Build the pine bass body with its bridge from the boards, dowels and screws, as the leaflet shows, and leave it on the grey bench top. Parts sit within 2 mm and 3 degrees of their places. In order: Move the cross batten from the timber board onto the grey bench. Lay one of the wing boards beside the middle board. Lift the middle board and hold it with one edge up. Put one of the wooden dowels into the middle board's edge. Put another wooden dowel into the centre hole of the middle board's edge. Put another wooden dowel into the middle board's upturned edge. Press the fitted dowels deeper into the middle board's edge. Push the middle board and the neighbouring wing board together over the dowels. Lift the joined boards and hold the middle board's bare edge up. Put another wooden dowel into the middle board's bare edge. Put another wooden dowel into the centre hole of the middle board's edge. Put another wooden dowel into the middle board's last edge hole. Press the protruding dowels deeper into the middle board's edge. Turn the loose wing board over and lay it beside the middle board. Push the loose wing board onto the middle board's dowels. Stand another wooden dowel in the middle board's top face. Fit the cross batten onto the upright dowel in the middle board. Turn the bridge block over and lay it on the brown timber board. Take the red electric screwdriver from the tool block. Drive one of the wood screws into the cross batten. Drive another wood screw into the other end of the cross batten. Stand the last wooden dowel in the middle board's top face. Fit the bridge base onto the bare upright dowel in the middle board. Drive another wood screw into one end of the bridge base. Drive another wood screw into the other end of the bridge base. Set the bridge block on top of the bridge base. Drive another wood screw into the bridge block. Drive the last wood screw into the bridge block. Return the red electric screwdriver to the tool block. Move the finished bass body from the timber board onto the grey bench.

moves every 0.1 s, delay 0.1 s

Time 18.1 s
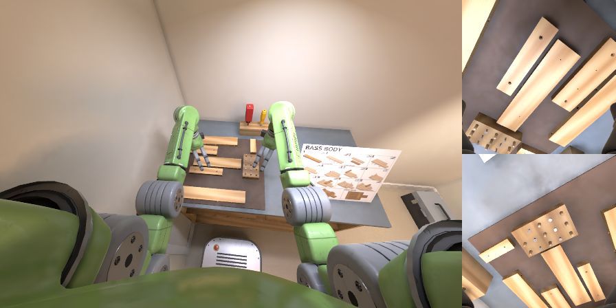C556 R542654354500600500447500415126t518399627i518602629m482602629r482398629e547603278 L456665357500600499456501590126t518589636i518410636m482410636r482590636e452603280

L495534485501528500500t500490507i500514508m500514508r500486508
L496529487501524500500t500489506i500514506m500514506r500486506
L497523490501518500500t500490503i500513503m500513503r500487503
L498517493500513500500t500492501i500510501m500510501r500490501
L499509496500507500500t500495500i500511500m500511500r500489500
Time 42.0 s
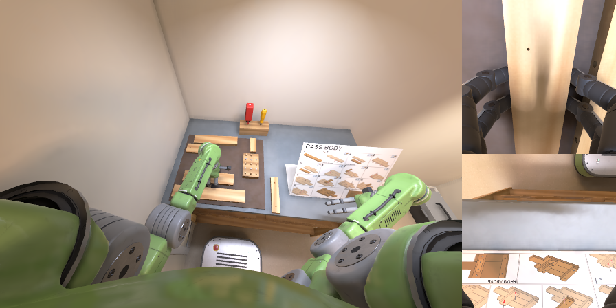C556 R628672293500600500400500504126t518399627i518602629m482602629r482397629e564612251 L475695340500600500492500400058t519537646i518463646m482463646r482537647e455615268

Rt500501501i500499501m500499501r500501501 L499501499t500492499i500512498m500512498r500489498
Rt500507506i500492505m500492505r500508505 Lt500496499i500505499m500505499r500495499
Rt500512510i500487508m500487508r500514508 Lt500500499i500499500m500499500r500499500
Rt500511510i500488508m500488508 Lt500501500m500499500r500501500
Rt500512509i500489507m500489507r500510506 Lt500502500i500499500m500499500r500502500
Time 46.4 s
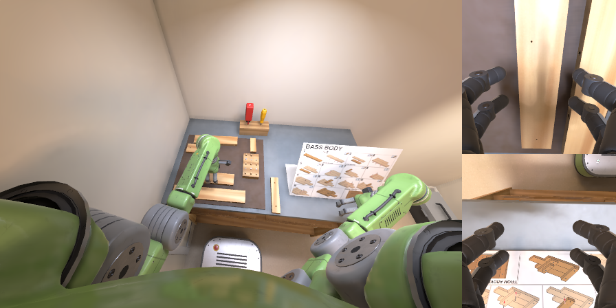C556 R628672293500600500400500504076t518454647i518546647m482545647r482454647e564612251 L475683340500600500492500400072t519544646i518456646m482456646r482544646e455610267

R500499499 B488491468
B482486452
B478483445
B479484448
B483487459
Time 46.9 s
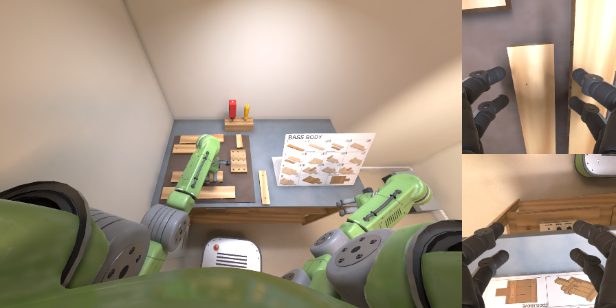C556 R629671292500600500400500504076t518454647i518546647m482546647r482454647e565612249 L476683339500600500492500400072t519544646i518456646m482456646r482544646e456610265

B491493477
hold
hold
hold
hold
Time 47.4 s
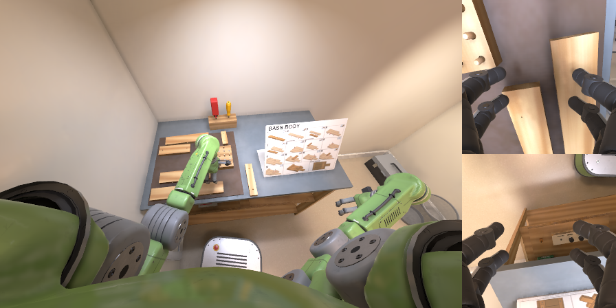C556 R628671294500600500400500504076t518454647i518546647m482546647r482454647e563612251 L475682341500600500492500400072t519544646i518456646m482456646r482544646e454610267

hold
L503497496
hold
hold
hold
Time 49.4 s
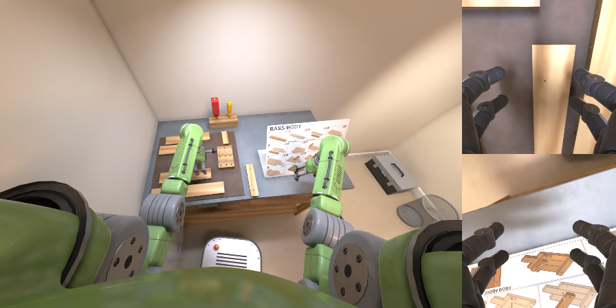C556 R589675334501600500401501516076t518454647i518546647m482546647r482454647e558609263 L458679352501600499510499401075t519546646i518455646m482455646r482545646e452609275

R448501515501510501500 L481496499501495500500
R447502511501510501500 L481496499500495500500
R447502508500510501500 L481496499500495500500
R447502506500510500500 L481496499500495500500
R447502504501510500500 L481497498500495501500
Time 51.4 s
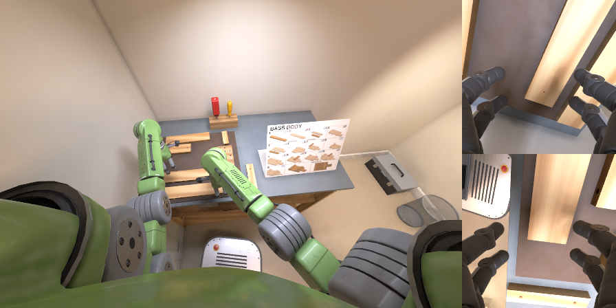C556 R481681322501600500476500597076t518454647i518546647m482546647r482454647e529603264 L418672350500600499548499412075t519546646i518455646m482455646r482545646e442611277

R469503506500506501500 L489498501500497501500
R478502504500502501500 L493497500501498500500
R489501502 L497498498
L500498498
hold
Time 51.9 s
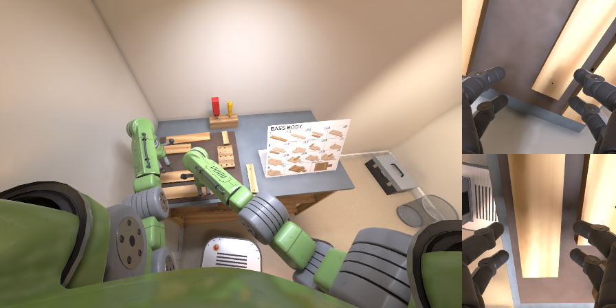C556 R466683324501600499488501599076t518454647i518546647m482546647r482454647e519602271 L413671350500600500552500415075t519546646i518455646m482455646r482545646e440610278

hold
hold
hold
R502499499 L502499499
R503500499
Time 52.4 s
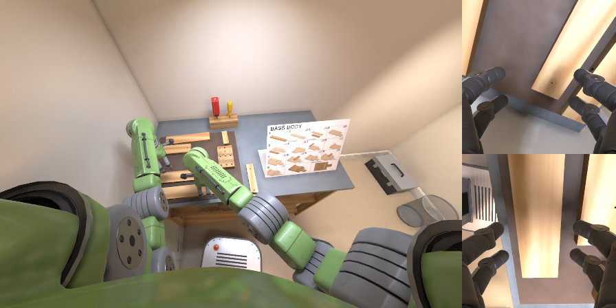C556 R466683324500600500488501599076t518454647i518546647m482546647r482454647e519602271 L412671350500600500552500415075t519546646i518455646m482455646r482545646e440610278

hold
hold
R501499499
L501499499
R501501498
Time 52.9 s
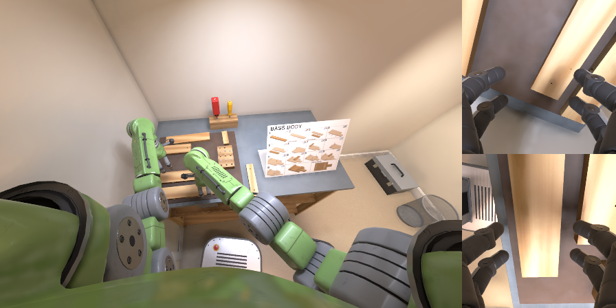C556 R466683324500600500488500599076t518454647i518546647m482546647r482454647e519602271 L413671350500600500552500415075t519546646i518455646m482455646r482545646e440610278

R502504497
R502508497e501511498 Le500499501
R501514498501501500500
R501517498
R501515499
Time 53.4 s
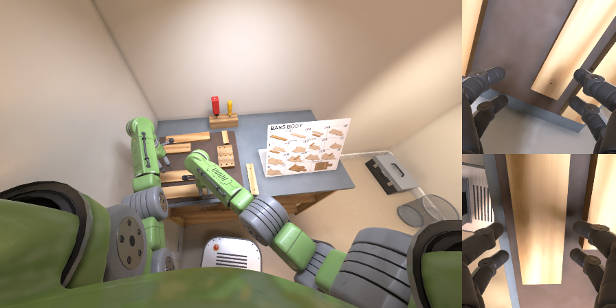C556 R467687324501600500489500599076t518454647i518546647m482546647r482454647e519605270 L413670350500600500552500415075t519546646i518455646m482455646r482545646e440609278

R501512499
R501509499
R501506499
hold
hold
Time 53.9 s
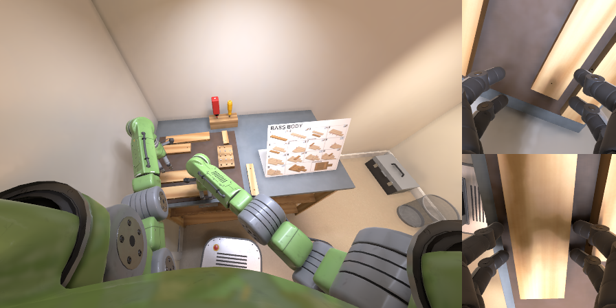C556 R467693324500600500489500599076t518454647i518546647m482546647r482454647e519607271 L413670350500600500552500415075t519546646i518455646m482455646r482545646e440609278

hold
hold
hold
R501499498
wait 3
Rt500505500i500495500m500495500r500506500
Rt500511500i500489500m500489500r500511500
Rt500511500i500488500m500488500r500512500
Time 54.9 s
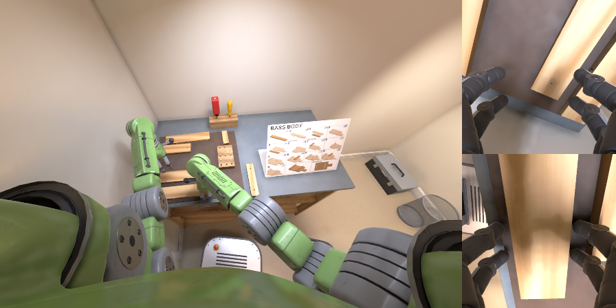C556 R467693324500600500489500599074t518455647i518545647m482545647r482455647e519607271 L413670350500600500552500415075t519546646i518455646m482455646r482545646e440609278

Rt500502500i500496500m500496500r500504500
Rt500511497i500482496m500482496r500518496
Rt500525493i500463489m500464489r500536489
Rt500533489i500453481m500453481r500547481
hold
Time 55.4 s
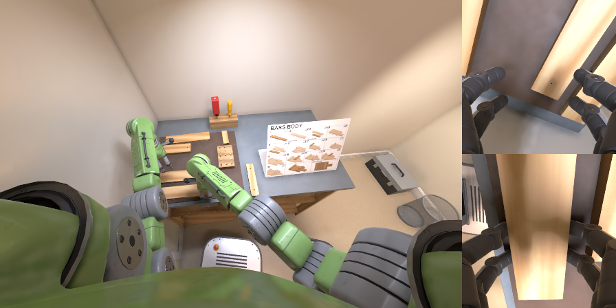C556 R467693323500600500489500599057t518463646i518537646m482536646r482464646e519607271 L413670350500600500552500415075t519546646i518455646m482455646r482545646e440609278

hold
Ri500455482m500456482r500543482
Rt500530490i500455483m500457483r500543483
hold
Rt500529491i500456484m500458484r500542484
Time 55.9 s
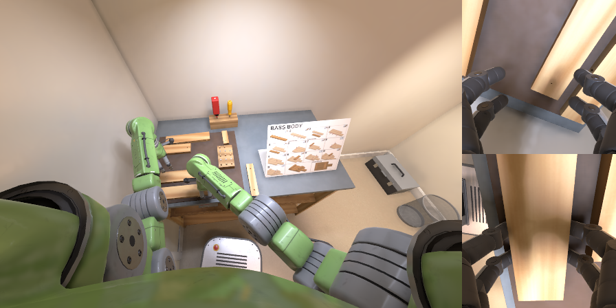C556 R467693324500600500489500599056t519464646i518536646m482535646r482465646e519608271 L413670350500600500552500415075t519546646i518455646m482455646r482545646e440609278

R501495499
R501485499e501498499
R500475499e503499497
R500467499e503500497 Le500500501
R501465499e503495498
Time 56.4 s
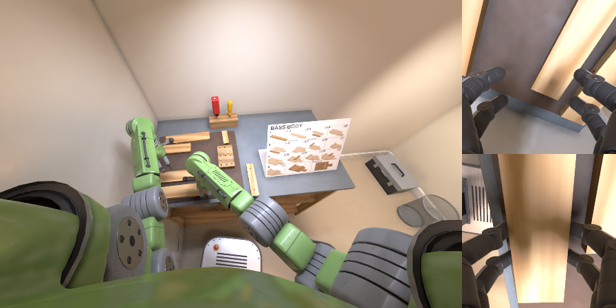C556 R467687323500600500489500599056t519464646i518537646m482535646r482465646e520607270 L413670350500600500552500415075t519546646i518455646m482455646r482545646e440608278

R501470499e501492500
R501480499i500457484m500459485r500541485
R500490499
hold
hold
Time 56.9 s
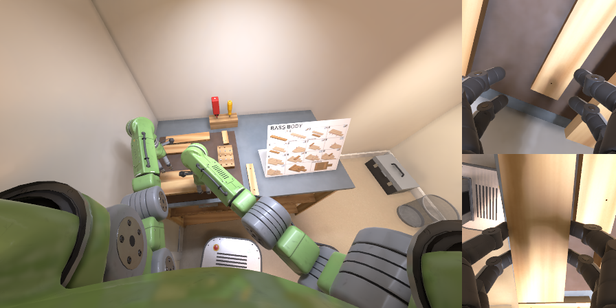C556 R467675324501600501489500599056t519464646i518537646m482535646r482465646e521605269 L413670350500600500552500415075t519546646i518455646m482455646r482545646e440608278

hold
B500499500
B500496500
B500490501
R502498499500500502500 B500484503
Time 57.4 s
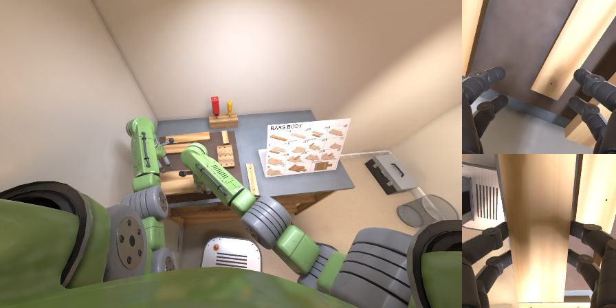C556 R467675323501600500489500599056t519464646i518537646m482535646r482465646e521605269 L413670350500600500552500415075t519546646i518455646m482455646r482545646e441608278

B500479504
B501473504
B501467504
B501462505
B501458507
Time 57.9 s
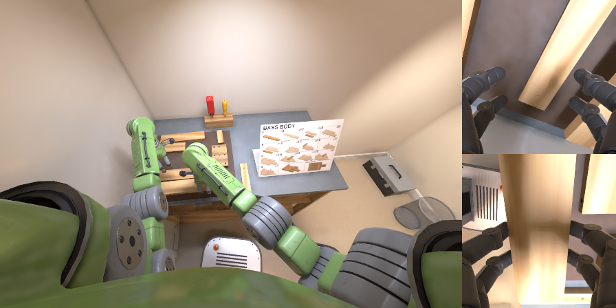C556 R468675324500600500489500599056t519464646i518537646m482535646r482465646e522605269 L413670350500600500552500415075t519546646i518455646m482455646r482545646e441608278

B501453508
B501449508
B501445508
B502441509
B502437509
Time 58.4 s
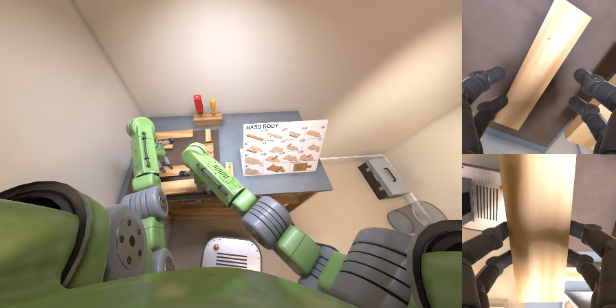C556 R467675324500600500489500599056t519464646i518537646m482535646r482465646e522605269 L413670350500600500552500415075t519546646i518455646m482455646r482545646e441608278

B502434510
B501432510
B502430511
B502428511
B502427511
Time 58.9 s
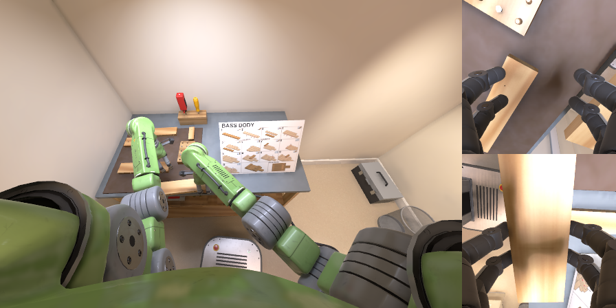C556 R467675324500600500489500599056t519464646i518537646m482535646r482465646e521605269 L413670350500600500552500415075t519546646i518455646m482455646r482545646e440608278

B502426511
B502425511
B502425511
B502426511
B502427511
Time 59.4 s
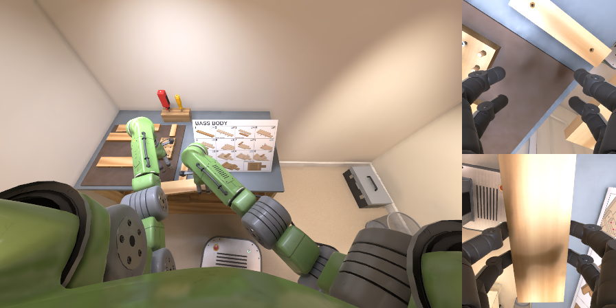C556 R467675324500600500489500599056t519464646i518537646m482535646r482465646e521605269 L413670350500600500552500415075t519546646i518455646m482455646r482545646e440608278

B502429511
B502431510
B502433510
B501436510
R501499499 B501439509
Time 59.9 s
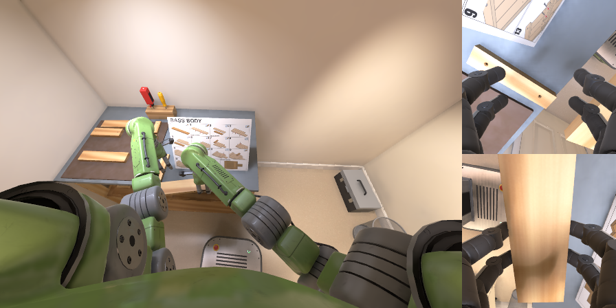C556 R466675324500600500489500599056t519464646i518537646m482535646r482465646e521605269 L412670350500600500552500415075t519546646i518455646m482455646r482545646e440608278

B501443508
B502446508
B502450508
Rt499528492i501457484m501459485r501541485 B501455507
Ri501457484m501459485r501541485 B501461506
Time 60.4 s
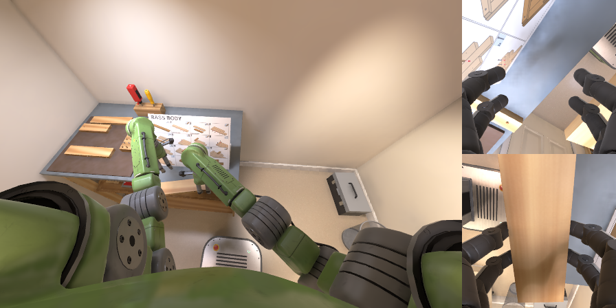C556 R466675324500600500489500599056t519464646i518537646m482535646r482465646e520605269 L412670350500600500552500415075t519546646i518455646m482455646r482545646e440608278

Ri501457484m501459485r501541485 L499500499500499500500 B501465505
Ri501457484m501459485r501541485 B501470504
Ri501457483m501459484r501541484 B500476504
B500482503
B500487502
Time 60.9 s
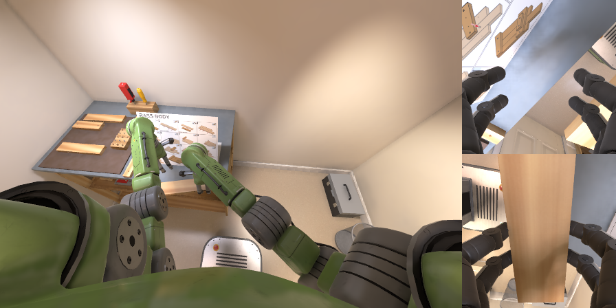C556 R466675324500600500489500599056t518464646i518536646m482535646r482465646e520605269 L412670350500600500553500415075t519546646i518455646m482455646r482545646e439608278

B500492501
hold
hold
hold
hold
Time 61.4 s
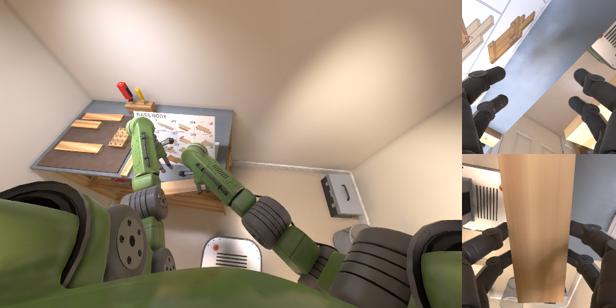C556 R467675324500600500489500599056t518464646i518536646m482535646r482465646e521605269 L412670350500600500553500415075t519546646i518455646m482455646r482545646e440608278

hold
hold
hold
hold
hold
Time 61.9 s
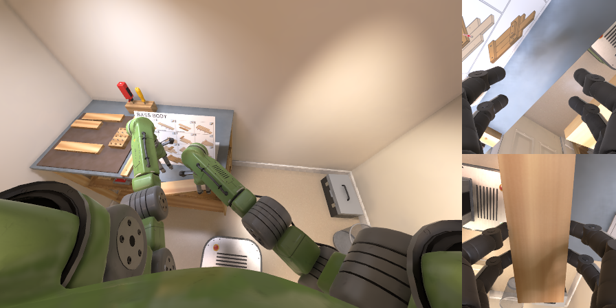C556 R467675324500600500489500599056t518464646i518536646m482535646r482465646e521605269 L413670350500600500553500415075t519546646i518455646m482455646r482545646e440608278

R505495503500494501500e500499500 L507499497504504497500e502507492
R511491507500488501500 L515497497509510494500
R518488511500482501500 L519496505514515492500
R521485514500478501500 L520495516517517490500
R523486516502477502500 L518496523518519488500
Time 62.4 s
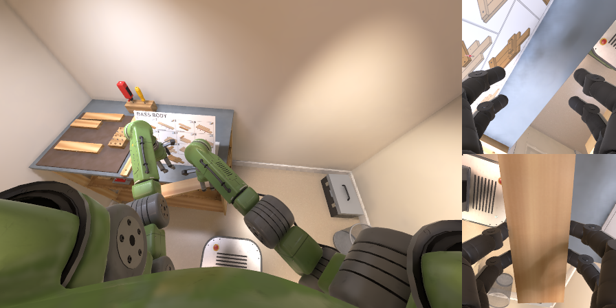C556 R471672327500600500473500596056t518464646i518536646m482535646r482465646e523604269 L418669351508599511542507409075t519546646i518455646m482455646r482545646e442611272

R522487516504477503500 L515497526519520488500
R521489514507478505500 L514497521519520488500
R519490513509480507500 L517496514519519488500
R516491515512482510500 L520496507520519488500
R512492519513484513500 L521496503520519488500
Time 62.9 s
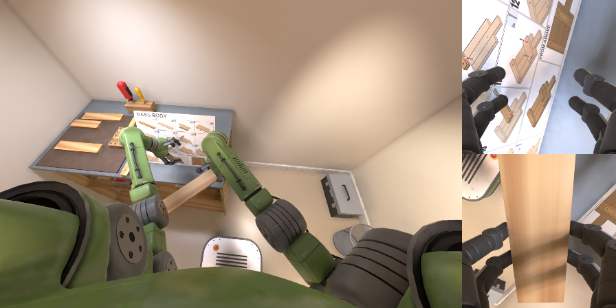C556 R482666335492599509437488577056t518464646i518536646m482535646r482465646e531606266 L427667363537586535512533406075t519546646i518455646m482455646r482545646e439615272

R509494525513485515500 L523496500519520488500
R507496532512486516500 L525497499519520488500
R510497532511486516500 L528498497519520488500
R515496528511485517500 L530498495519519488500
R520496521510485518500 L534498491518520488500
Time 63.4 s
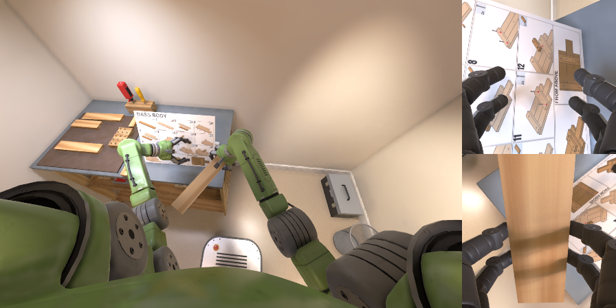C556 R485663351462589524426455550056t518464646i518536646m482535646r482465646e539613265 L441665365567561542491564424075t519546646i518455646m482455646r482545646e437620272

R524496513509486518500 L537497489518520488500
R526497504508486519500 L540497487519520488500
R525498496507486519500 L542496487519519488500
R522499489506486519500 L542497484517518488500
R520500485505486520500 L540498480516517489500
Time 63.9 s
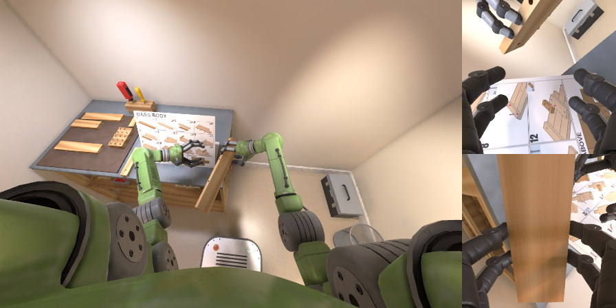C556 R496661357429567522436426521056t518464646i518536646m482535646r482465646e547619265 L461663359591531529485588455075t519546646i518455646m482455646r482545646e438624274

R518500489504487521500 L538499475514516491500
R516500496503490522500 L536498472512514492500
R516501504503493523500 L535498469511513493500
R517502509502496524500t500529491i501457483m501458484r501542483 L533498468511512493500
R516501510502498522500 L528498470510511493500
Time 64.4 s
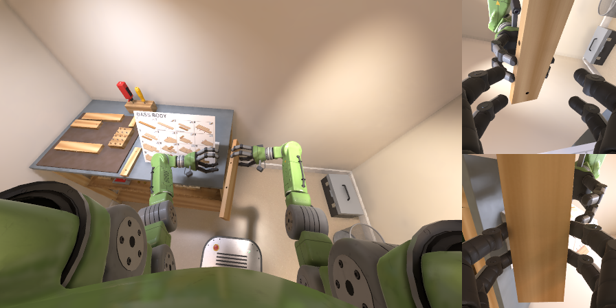C556 R505661353406533510467406503056t518464646i518536646m482535646r482465646e554622272 L482662346599511508491598483075t519546646i518455646m482455646r482545646e443627272

R513501509501500519500 L524499473509511494500
R510500507500500514500 L518499478507509495500
R507500505500501510500 L513498484506507496500
R503499502500501505500 L507499490
hold
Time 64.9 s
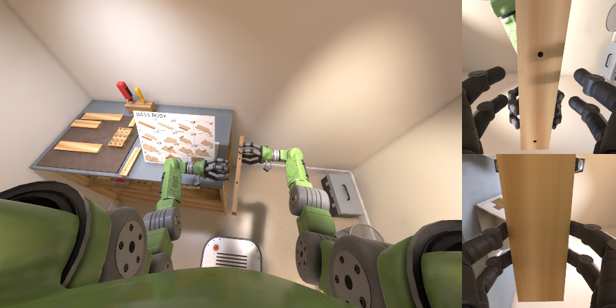C556 R511661358400501509499400500056t518464646i518536646m482535646r482465646e559622286 L493661333600501492499600499075t519546646i518455646m482455646r482545646e446629269

R500498498499500500500
hold
R500499499
hold
L503499499
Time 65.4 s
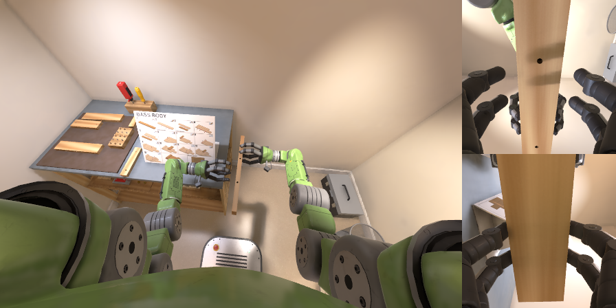C556 R512661358400500510500400500056t518464646i518536646m482535646r482465646e559622287 L494661332600500491500600500075t519546646i518455646m482455646r482545646e446629269

L507499499500501499500
L512499499
L515499499501502500500
L516498499
L516499497500501500500
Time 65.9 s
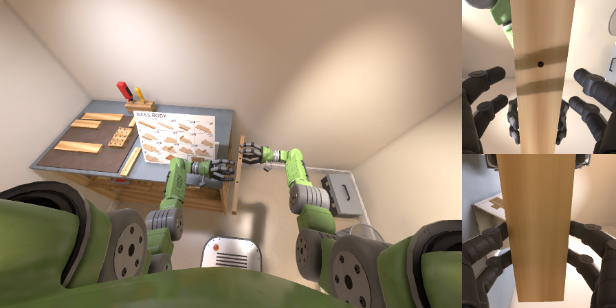C556 R512661358400500510500400500056t518464646i518536646m482535646r482465646e559622287 L499660332599500489500600501075t519546646i518455646m482455646r482545646e447629269

L514500495
L510499496
L506499497
hold
hold
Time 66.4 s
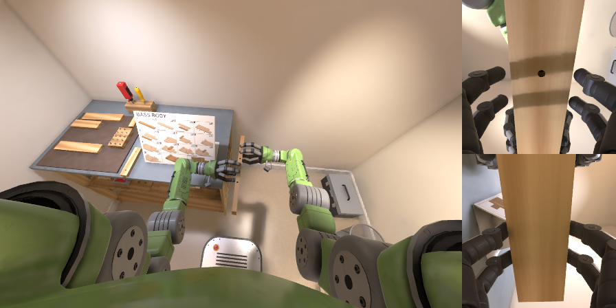C556 R511661358400500509500400500056t518464646i518536646m482535646r482465646e559622287 L505660331599500488500600500075t519546646i518455646m482455646r482545646e449630268

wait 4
L499499499
hold
hold
hold
Lt500494500i500506500m500506500r500494500
Lt500488500i500512500m500512500r500488500
Lt500487500i500512500m500512500r500488500
